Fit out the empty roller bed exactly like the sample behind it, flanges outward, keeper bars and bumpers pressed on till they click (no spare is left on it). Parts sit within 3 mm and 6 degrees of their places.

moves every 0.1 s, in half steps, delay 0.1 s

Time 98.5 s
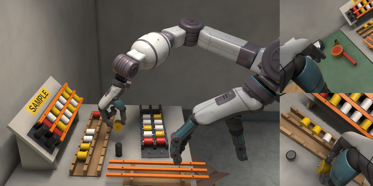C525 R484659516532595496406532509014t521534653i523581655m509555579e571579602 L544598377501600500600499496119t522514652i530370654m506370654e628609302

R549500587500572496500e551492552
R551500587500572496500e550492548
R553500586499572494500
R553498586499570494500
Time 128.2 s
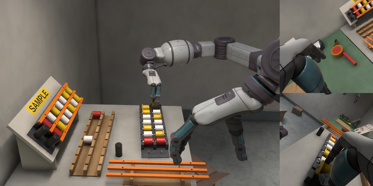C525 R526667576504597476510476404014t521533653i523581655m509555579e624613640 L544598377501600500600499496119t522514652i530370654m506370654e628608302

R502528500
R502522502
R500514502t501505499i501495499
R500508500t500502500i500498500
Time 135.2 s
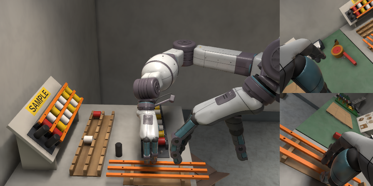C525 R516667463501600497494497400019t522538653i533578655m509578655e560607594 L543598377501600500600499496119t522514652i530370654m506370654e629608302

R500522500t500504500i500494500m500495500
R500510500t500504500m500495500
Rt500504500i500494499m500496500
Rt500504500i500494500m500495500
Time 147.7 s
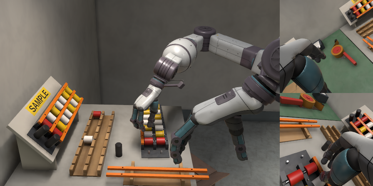C525 R512659505499600500422500438019t522538653i534578655m509577655e588595622 L544598377501600500600499496119t522514652i530370654m506370654e628609302

R507500392496448500500e432502440 Le504496500
R509502392498448500500e430508434
R509504392498448500500e431514428 Le500504498
R507500390496448500500e430518422
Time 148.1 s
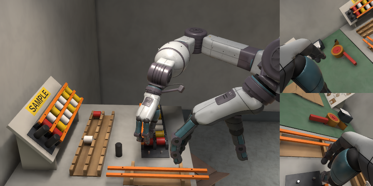C525 R514659482499600499450499414019t522538653i534578655m509577655e574595609 L544598377501600500600499496119t522514652i530370654m506370654e628609302

R507502394496450500500e434518417
R510514402498454500500
R507512421498464500500
R504512449498476498500
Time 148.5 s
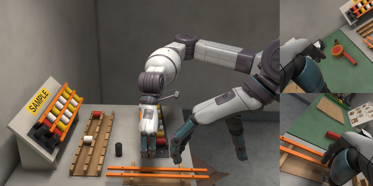C525 R515661459500600497486497401019t522538653i534578655m509577655e558601590 L544598377501600500600499496119t522514652i530370654m506370654e629608302

R501502476498488500500
hold
hold
hold
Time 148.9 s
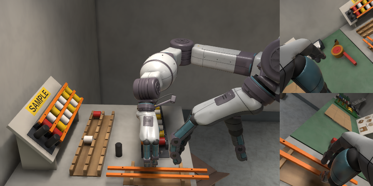C525 R516661454500600497494497400019t522538653i534578655m509577655e556602587 L543598377501600500600499496119t522514652i530370654m506370654e629608302

hold
R498504500
R498510500
R498522500
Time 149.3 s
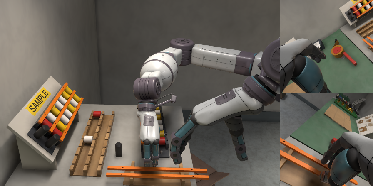C525 R516662454500600496494496400019t522538653i534578655m509577655e556602587 L543598377501600500600499496119t522514652i530370654m506370654e629608302

R500532500e500514502
R500536500e500514502
R500532500t500503500i500498500m500497500e500514502
R500522500t500507500i500495500m500494500e500510500
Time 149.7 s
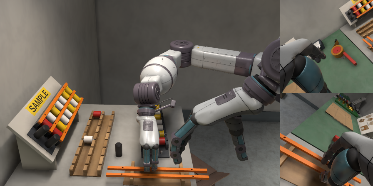C525 R515667454500600496494496400019t522538653i534578655m509577655e556605587 L543598377501600500600499496119t522514652i530370654m506370654e629608302

R500510500i500495500e500504500
R500502500498500500500t500506500i500494500m500495500
R500502500t500500499i500494500m500500499
Rt500502499i500499500m500498499
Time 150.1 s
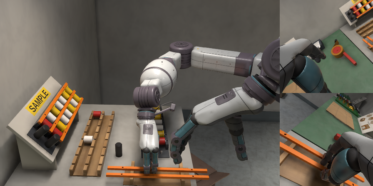C525 R515670454500600496494496400009t522543654i534572655m509572655e556607587 L544598377501600500600499496119t522514652i530370654m506370654e629608302

Rt500508497i499498498m500496498
Rt501514496i499496498m500494498
Rt501517495i499494498m499492497
Ri499493498
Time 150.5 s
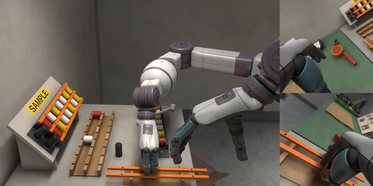C525 R515670454500600495494495400007t522544653i534572655m509572655e556607587 L543598377501600500600499496119t522514652i530370654m506370654e629608302

hold
R500498500
R500488500
R500470500
R500438502500502500500e502462502
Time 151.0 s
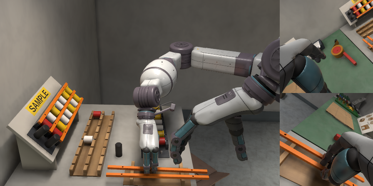C525 R515669454500600495494495400007t522544653i534572655m509572655e556606587 L543598377501600500600499496119t522514652i530370654m506370654e629608302

R501416510502504500500e507448509
R502424534500516500500e524450535
R504456564500530500500e544462563
R503482594500544500500e562466583
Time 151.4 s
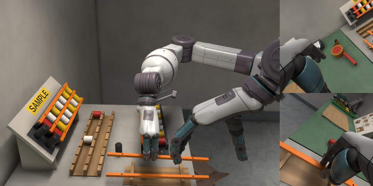C525 R516655458499600496486496401007t522544653i534572655m509572655e561596594 L543598377501600500600499496119t522514652i530370654m506370654e629608302

R505494612500552500500e578468593
R506498618500556500500
R508498616502556502500
R508502614502556502500
